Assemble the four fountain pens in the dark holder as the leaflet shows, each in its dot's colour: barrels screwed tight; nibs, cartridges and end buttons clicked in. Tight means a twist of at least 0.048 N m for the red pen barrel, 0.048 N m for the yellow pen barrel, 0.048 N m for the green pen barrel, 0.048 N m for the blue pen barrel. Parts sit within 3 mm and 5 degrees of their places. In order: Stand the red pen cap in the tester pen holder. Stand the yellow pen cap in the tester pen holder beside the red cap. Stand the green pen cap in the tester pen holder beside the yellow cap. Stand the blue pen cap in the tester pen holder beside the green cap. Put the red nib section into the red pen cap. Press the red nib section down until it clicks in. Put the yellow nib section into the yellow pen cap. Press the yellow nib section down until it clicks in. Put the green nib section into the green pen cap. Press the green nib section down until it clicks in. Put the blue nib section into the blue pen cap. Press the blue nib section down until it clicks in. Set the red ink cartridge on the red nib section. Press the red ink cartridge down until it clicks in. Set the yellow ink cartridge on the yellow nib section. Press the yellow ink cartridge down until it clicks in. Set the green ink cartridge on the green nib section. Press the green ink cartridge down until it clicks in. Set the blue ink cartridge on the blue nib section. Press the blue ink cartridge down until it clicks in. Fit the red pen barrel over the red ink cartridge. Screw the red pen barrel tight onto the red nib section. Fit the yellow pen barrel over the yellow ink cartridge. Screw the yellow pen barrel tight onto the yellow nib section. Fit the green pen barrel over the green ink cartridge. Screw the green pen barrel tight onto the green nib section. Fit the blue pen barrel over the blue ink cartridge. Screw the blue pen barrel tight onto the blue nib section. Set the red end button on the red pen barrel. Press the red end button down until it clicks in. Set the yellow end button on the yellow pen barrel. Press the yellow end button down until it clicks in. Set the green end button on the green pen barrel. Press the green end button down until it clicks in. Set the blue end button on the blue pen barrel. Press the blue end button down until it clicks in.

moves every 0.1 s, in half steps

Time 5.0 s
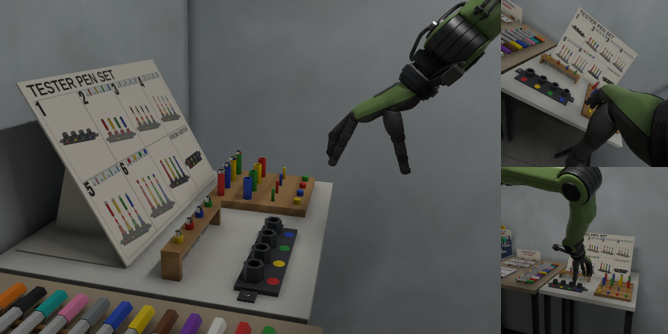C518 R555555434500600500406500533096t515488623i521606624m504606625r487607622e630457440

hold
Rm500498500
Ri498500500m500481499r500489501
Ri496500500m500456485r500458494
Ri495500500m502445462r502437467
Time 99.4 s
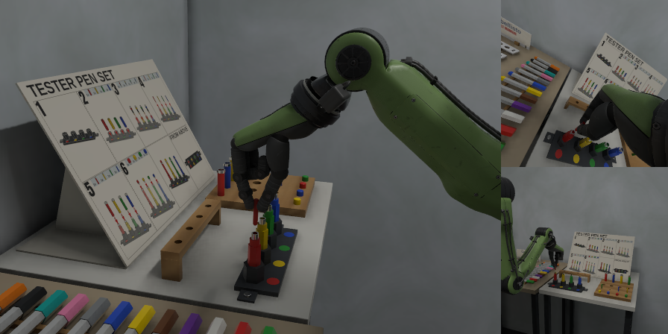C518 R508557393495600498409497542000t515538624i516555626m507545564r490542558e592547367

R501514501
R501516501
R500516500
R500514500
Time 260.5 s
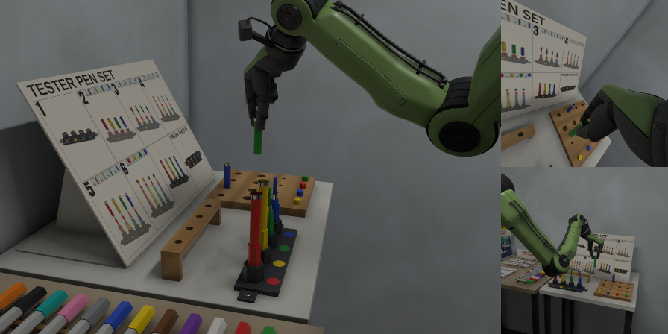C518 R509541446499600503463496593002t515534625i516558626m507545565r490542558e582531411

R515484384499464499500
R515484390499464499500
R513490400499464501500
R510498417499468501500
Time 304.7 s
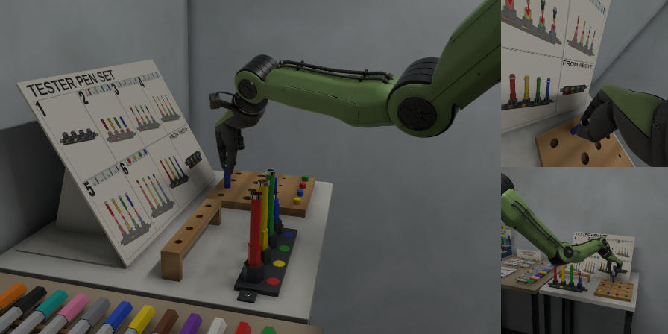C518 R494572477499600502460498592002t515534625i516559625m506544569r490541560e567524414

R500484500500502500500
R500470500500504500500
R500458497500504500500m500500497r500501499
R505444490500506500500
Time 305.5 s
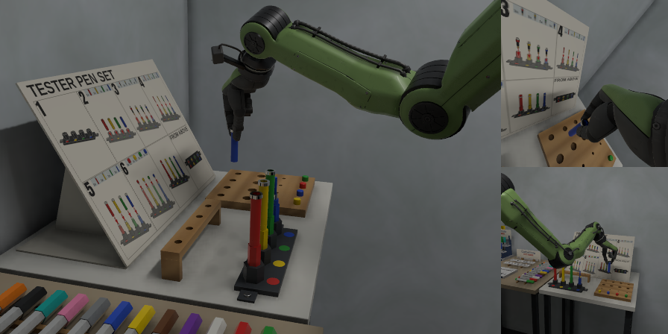C518 R498550467498600503467497594002t515535625i516559625m506544564r490542558e572525415

R541450412
R543460408499498499500
R543466405499494499500
R543472402499490499500
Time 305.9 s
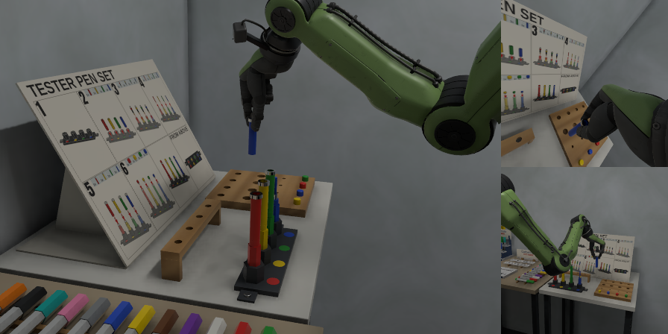C518 R507542449498600503465497593002t515535625i516559625m506544564r490542558e580530412

R543474402499486499500
R538480409499484499500
R532486423499484499500
R523500446499486499500
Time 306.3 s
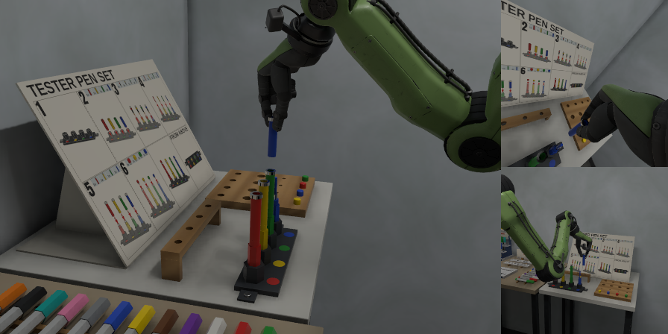C518 R515538432498600503455497589002t515535625i516559625m506544564r490542558e586534407

R512514466499490499500
R505518485499494499500
hold
R499504499
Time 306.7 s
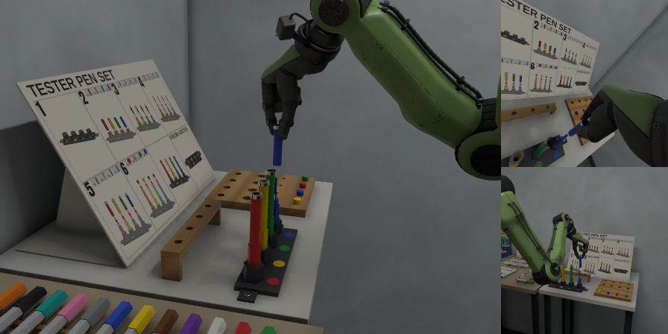C518 R516541429499600502452498587002t515535625i516559625m506544564r490542558e589536404

hold
hold
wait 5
R499502499500498500500
R497506497
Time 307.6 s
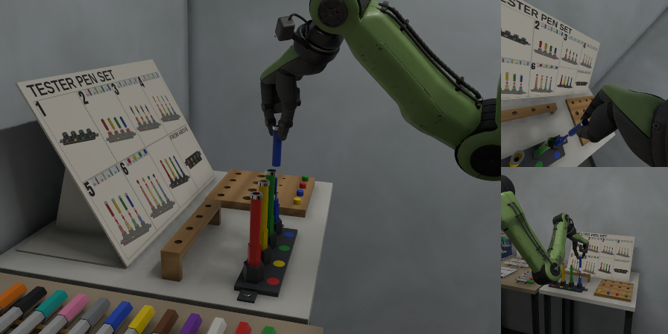C518 R516541429499600502451498587002t515535625i516559625m506544564r490542558e589536404

R499512496500498500500
R500516497500498500500
R500518500500498500500
R500516500500498500500
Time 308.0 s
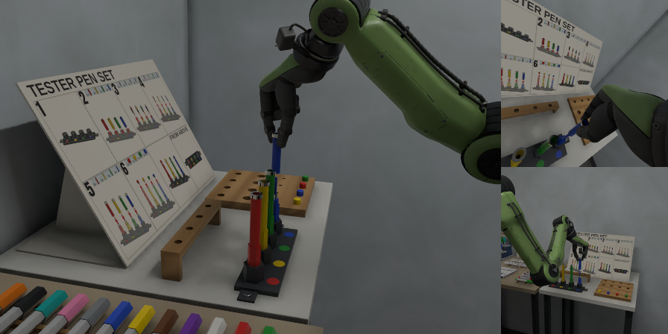C518 R516544429499600502450498586002t515535625i516559625m506544564r490542558e591537403

R500516500500498500500
R499516499500496500500
R499520499
R501524499500496500500
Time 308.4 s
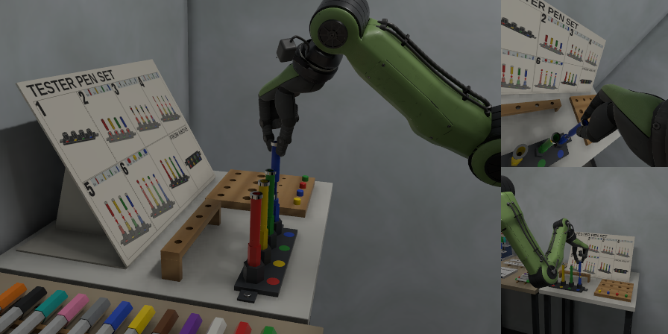C518 R516548428499600501448498585002t515535625i516559625m506544564r490542558e593538402

R500528500501496501500
R500528500501496501500
R500524500500496500500
R500516500
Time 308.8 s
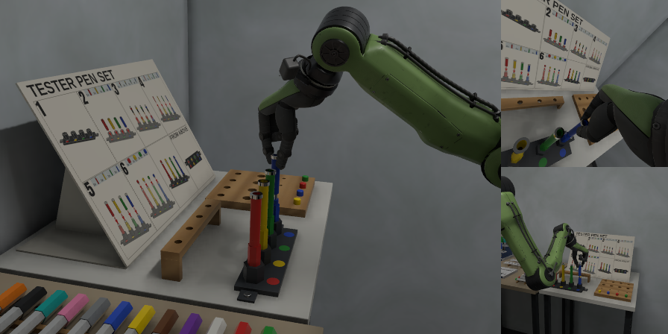C518 R516553429498600502445498584002t515535625i516559625m506544564r490542558e596539400

R500512500
R501510499
R503508500
R504506502
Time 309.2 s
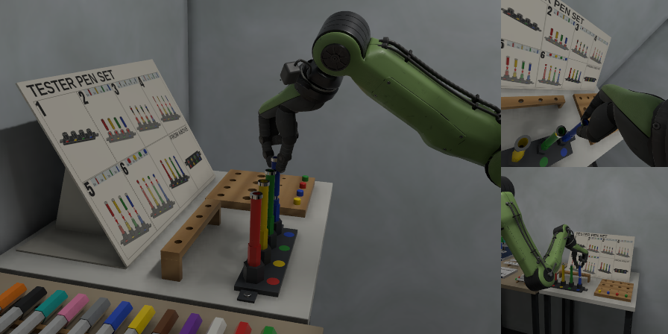C518 R516554428498600502445497583002t515535624i516559625m506544564r490542558e597539400

hold
hold
hold
R497506503
R491508505
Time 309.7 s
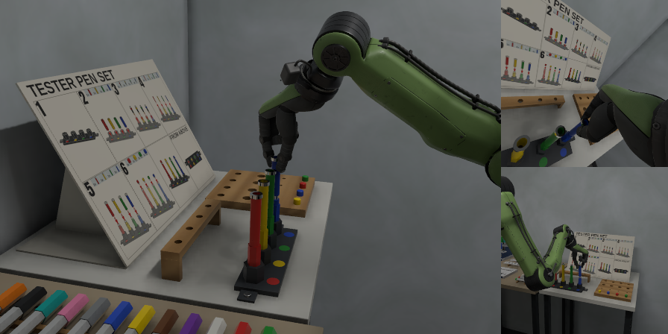C518 R516554429498600502445497583002t515535624i516559625m506544564r490542558e597539400

R495508510500502500500
R505506512500504500500
R514506506499506499500
R516508499499504499500
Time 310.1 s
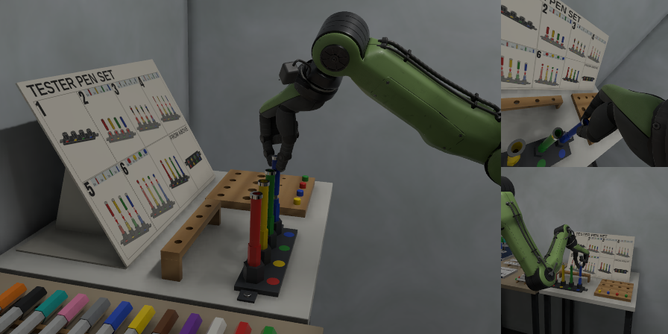C518 R517554430498600502447497585002t515535624i516559625m506544564r490542558e597539401

R513508493499500499500
R506506489500496500500
R499500487500494500500
R492500488500492500500
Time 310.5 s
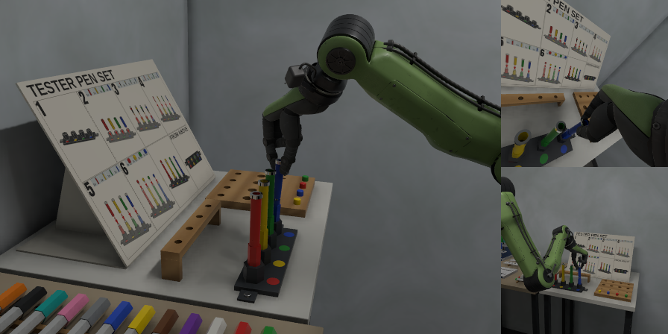C518 R517555428498600502445497583002t515535624i516559625m506544564r490542558e599539400

R487500495
R486500502
R490500507
R495500510500502500500
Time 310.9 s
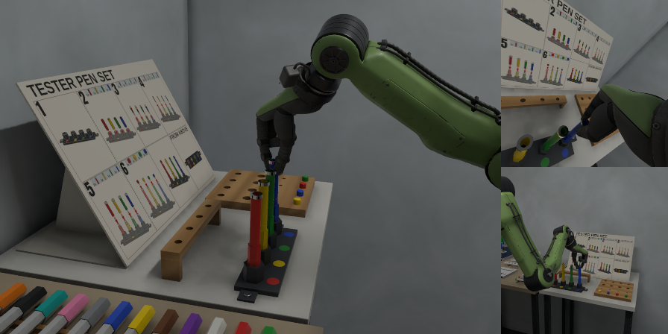C518 R515555428498600502444497583002t515535624i516559625m506544564r490542558e597539399

R504500507500504500500
R510500502
R509500497
hold
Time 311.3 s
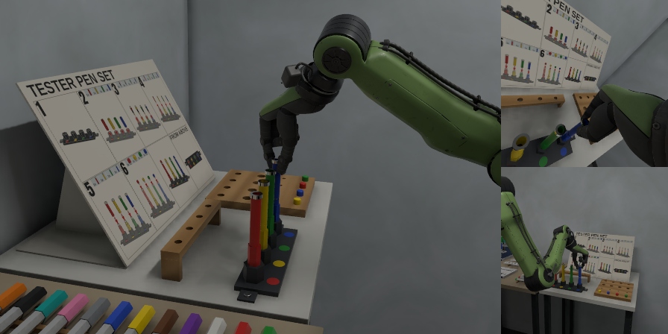C518 R516555429498600502445497584002t515535624i516559625m506544564r490542558e598539400

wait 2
Rt501503499i501497499m500500501r500500501
Rt500496500i500504500m500500502r500500502
Rt498495500i501505500m500500503r500499503
Rt494497500i505503500m500500503
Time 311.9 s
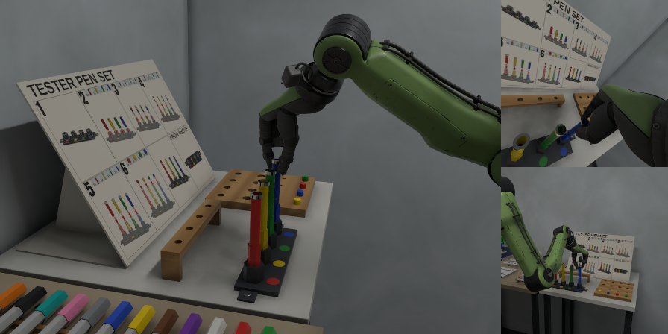C518 R516555429498600502445497584006t515532624i516562625m506544566r490541559e598539400

Rt490501500i509499500r500500502
Rt489505500i510495500m500500502r500500502
Rt493507500i506494500m500500502
Rt499507499i501493499
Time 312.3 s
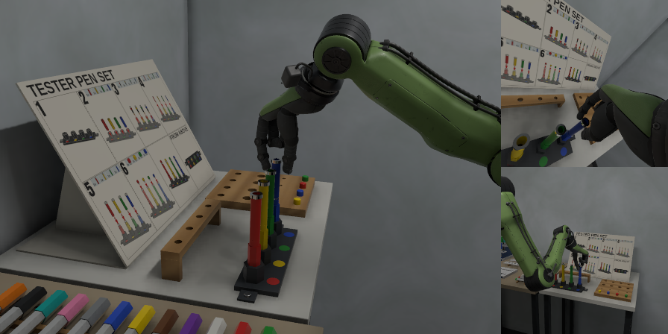C518 R516555429498600502445497584002t503535625i527559625m506544569r490541562e598539400

Rt505509499i497492498r500500501
R500500500t508509499i496491498m500500501
Rt507505500i496495499r500500501
Rt507504500
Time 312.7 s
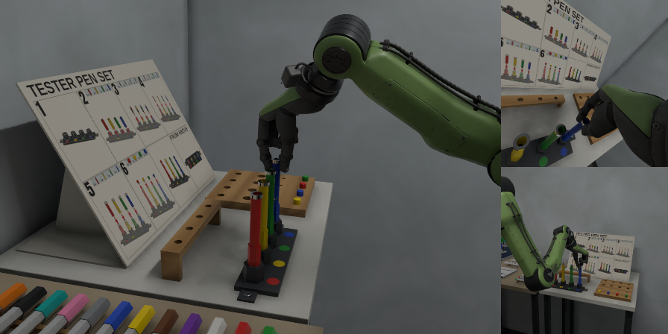C518 R516555429498600502445497584000t506540624i525555625m506544570r490541563e598539400

Rt507504499
Rt508504499i497495498
Rt509505498i496495497m500500501
Rt509506498i495495497r500500501
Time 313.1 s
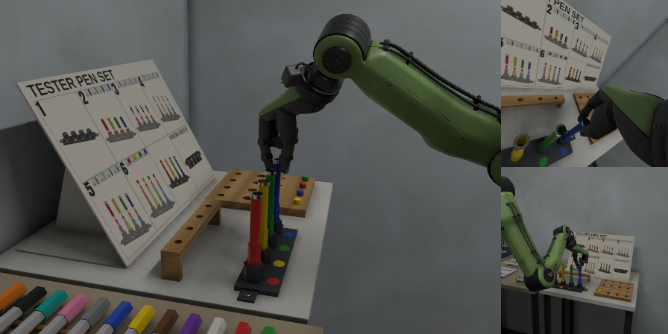C518 R516555429498600502445497584000t508537625i521557626m506544571r490541563e598539400

Rt509507497i496494497
Ri497493498
Rt506509497
Rt502499500i499501500
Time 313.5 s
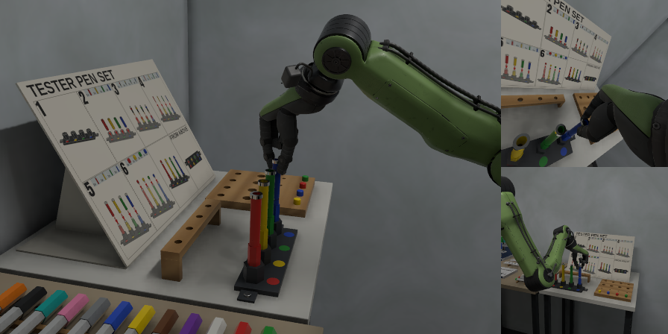C518 R516555429498600502445497584002t515535624i516559626m506544571r490541564e598539400

Rt502496500i500504500
Rt501496500i500504500
Rt497497500i502503500
Rt491500500i507500500
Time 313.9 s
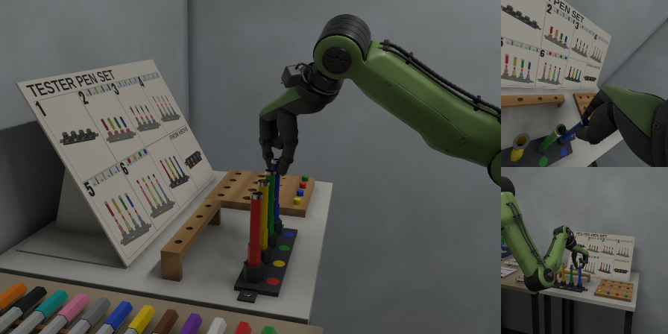C518 R516555429498600502445497584008t516531625i516563626m506544572r490541564e598539400

Rt488504500i511497500
Rt490506500i510495500
Rt496507499i504494499
Rt503508499i498492498
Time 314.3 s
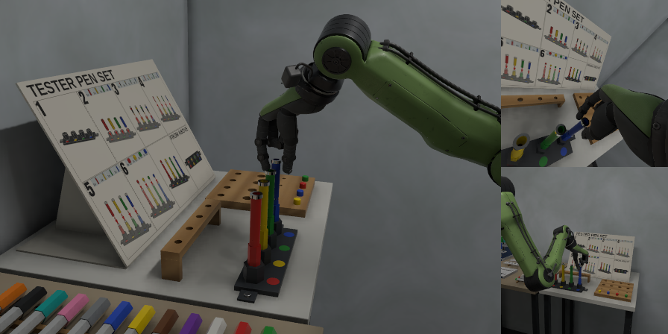C518 R516555429498600502445497584000t503536625i528559626m506544571r490541564e598539400

Rt507509499i495491498
Rt508505500
Ri497495499
Rt507504499i497495498
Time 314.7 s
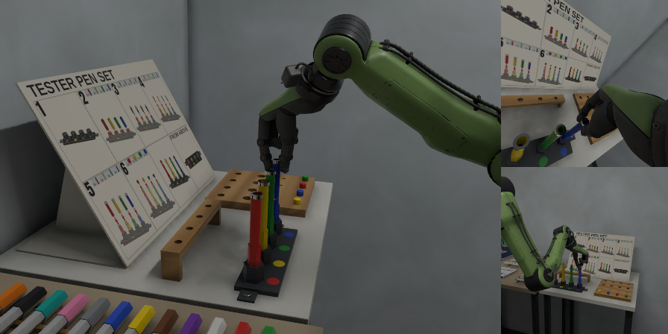C518 R516555429498600502445497584000t507539625i524556626m506544571r490541564e598539400

Rt507505499i496495498
Rt507505498i496495497
Rt508506498i496494497
Rt508507497i496493497
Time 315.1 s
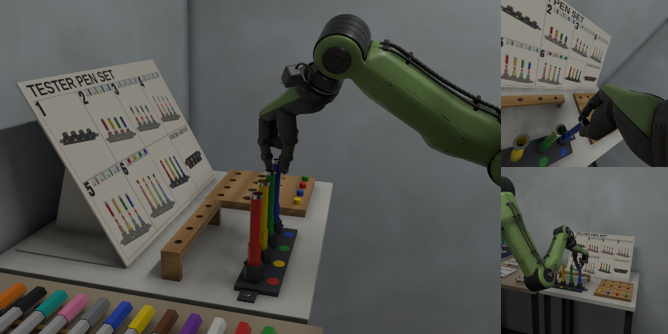C518 R516555429498600502445497584000t510536625i520558625m506544571r490541564e598539400

Rt508508497
hold
Rt503500500i498501500
Rt502498500i499503500
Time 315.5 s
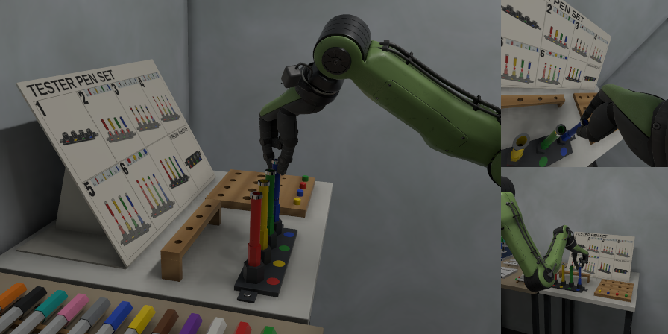C518 R516555429498600502445497584002t515534625i516559625m506544571r490541564e598539400

Rt502496500i499505500
Rt499497500i501504500
R500500500t493499500i505502500
Rt489502500i510498500
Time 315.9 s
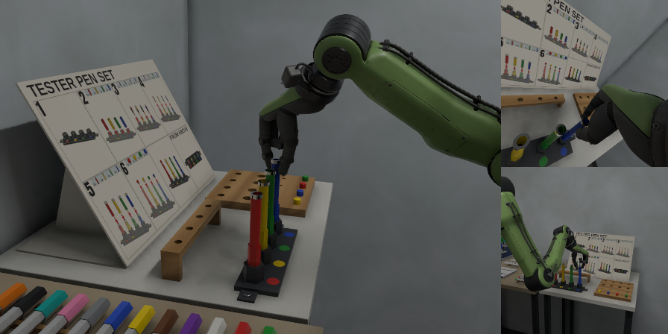C518 R516555429498600502445497584008t514531625i517564625m506544572r490541564e598539400

Rt489505500i511495500
Rt493506500i506494500
Rt500508499i500493499
Rt506509499i496491498
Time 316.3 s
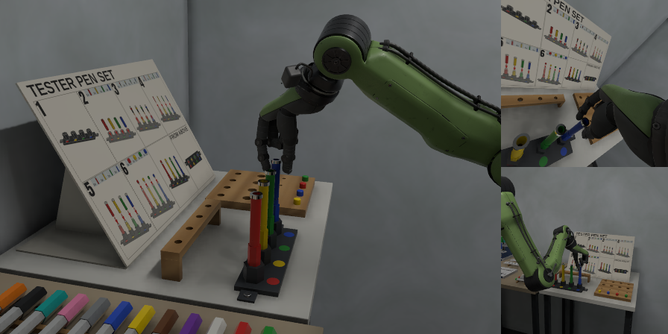C518 R516555429498600502445497584000t503537625i527557625m506544571r490541564e598539400

Rt507509499i495491498
Rt507505500i497495499
Rt507504499i497495498
Rt508504499i497495498
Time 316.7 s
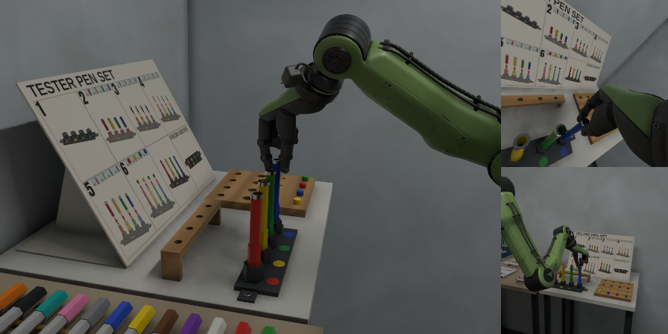C518 R516555429498600502445497584000t506539625i524556626m506544571r490541564e598539400

Rt508505498i496495497
Rt508506498i496495497
Rt508507497i496494497
Rt508507497
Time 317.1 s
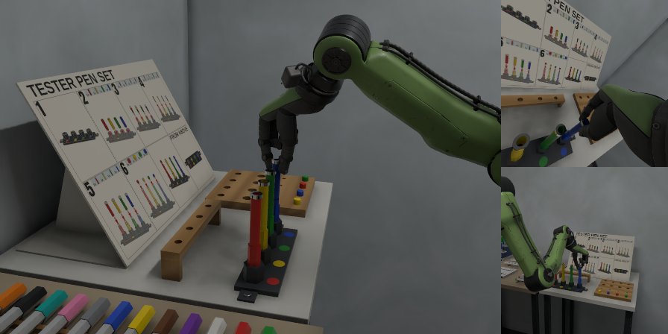C518 R516555429498600502445497584001t511536625i519559625m506544571r490541564e598539400

Ri498492498
Rt506509498
Rt503499500i499502500
Rt502496500i499505500
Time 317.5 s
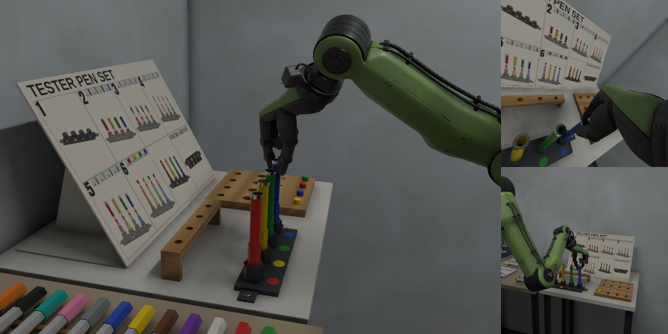C518 R516555429498600502445497584003t516534625i516560626m506544571r490541564e598539400

Rt500496500
Rt495497500i503503500
Rt490501500i508499500
Rt488505500i511496500
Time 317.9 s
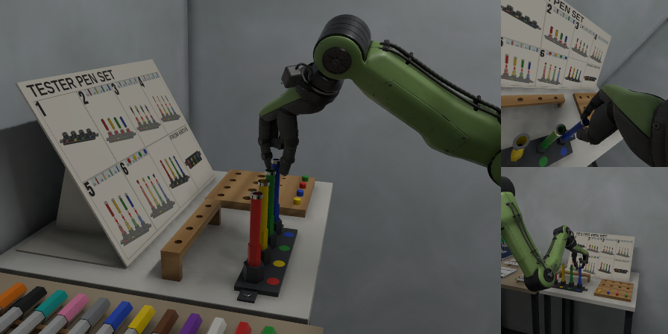C518 R516555429498600502445497584008t511531625i519564626m506544571r490541564e598539400

Rt491507500i508494500
Rt498507499i503493499
Rt504508499i498492498
Rt507509499i495491498
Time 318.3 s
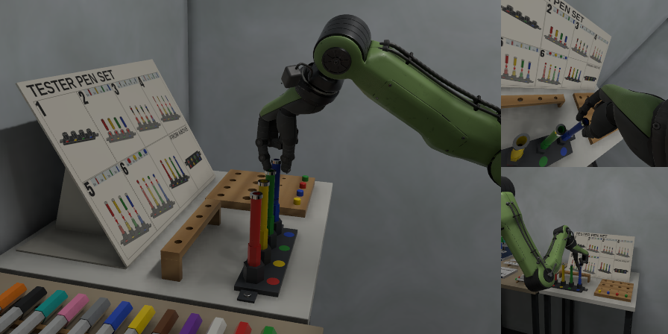C518 R516555429498600502445497584000t505539624i526556625m506544571r490541564e598539400

Rt507505500i496494499
Rt507504499i497495498
Rt507504499i497495498
Rt508505498i497495497
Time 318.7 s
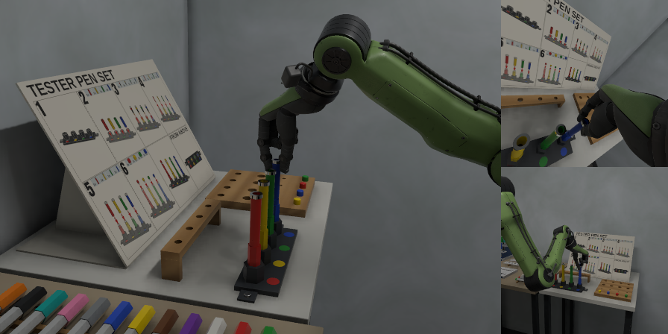C518 R516555429498600502445497584000t507538625i523556626m506544571r490541564e598539400

Rt508505498i496495497
Rt508506498i496494497
Rt508507498i496493498
Rt507508498i497493498
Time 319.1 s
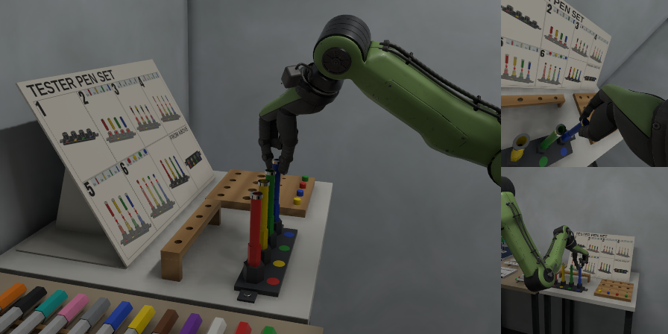C518 R516555429498600502445497584001t512535625i518559625m506544571r490541564e598539400

Rt507508498
Rt503499500i499500500
Rt502497500i499503500
Rt501496499i499504499
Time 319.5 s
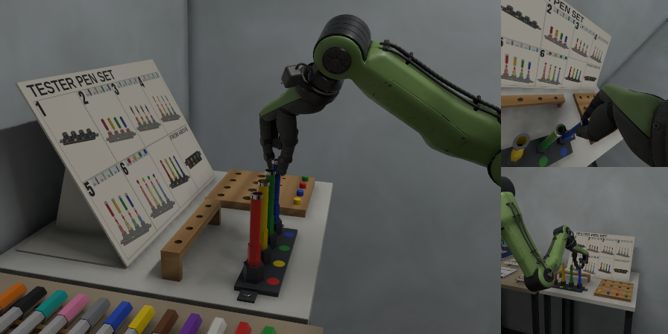C518 R516555429498600502445497584004t516533625i516561626m506544571r490541564e598539400

Rt498497499i502503499
Rt493499500i507501500
Rt488503500i510498500
Rt489506500i510495500
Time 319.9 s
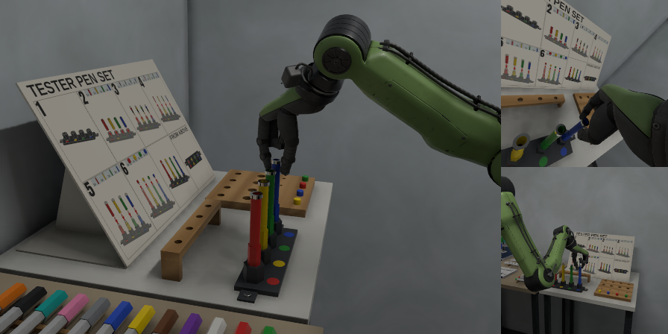C518 R516555429498600502445497584007t509531625i522562625m506544571r490541564e598539400

Rt494507500i505494500
Rt502508499i500493499
Rt507509499i496491498
Rt507508499i495492498
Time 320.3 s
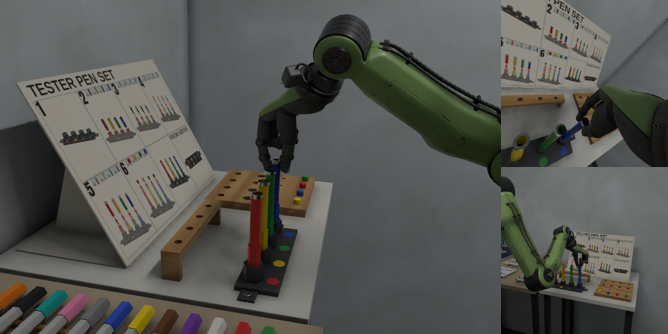C518 R516555429498600502445497584000t506540624i526555625m506544571r490541564e598539400

Rt507504500i496495499
Rt507504499
Rt508504499i497495498
Rt508505498i496494497
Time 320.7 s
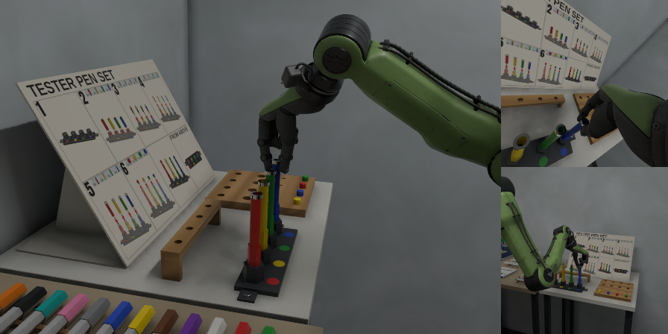C518 R516555429498600502445497584000t508538625i523557626m506544571r490541564e598539400

Rt508506498i496494497
Rt508507497i496494497
Rt508508497i497493497
hold
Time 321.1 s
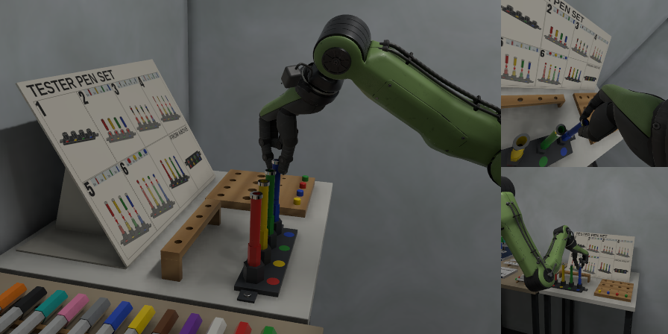C518 R516555429498600502445497584001t512535625i518559625m506544571r490541564e598539400

Rt506509498i499492498
Rt503498500i499502500
Rt502495500i499505500
R500500500t500496500i500504500
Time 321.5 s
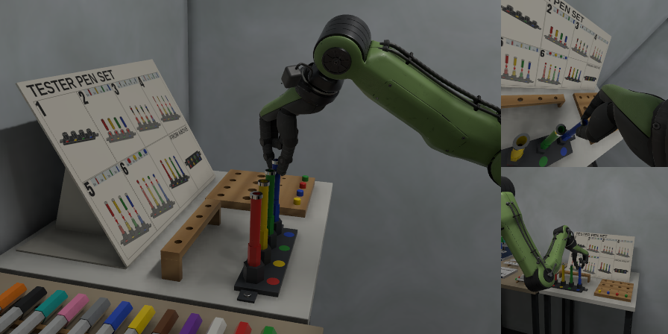C518 R516555429498600502445497584005t516533625i516561625m506544572r490541564e598539400

Rt494498500i504502500
Rt489502500i509499500
Rt488505500i511495500
Rt493507500i508494500
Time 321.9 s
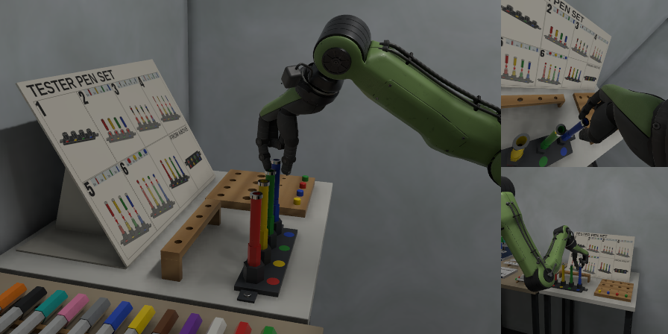C518 R516555429498600502445497584005t506532625i524562626m506544571r490541564e598539400

Rt499507499i502493499
Rt505509499i497492498
Rt507509499i495491498
Rt507505500i496494499
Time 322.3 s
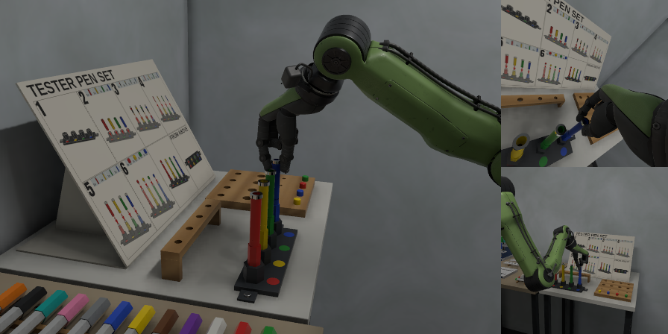C518 R516555429498600502445497584000t506540624i525555625m506544571r490541564e598539400

Rt507504499i497495498
Rt507504499i496495498
Rt508505498i496495497
Rt508505498i496495497
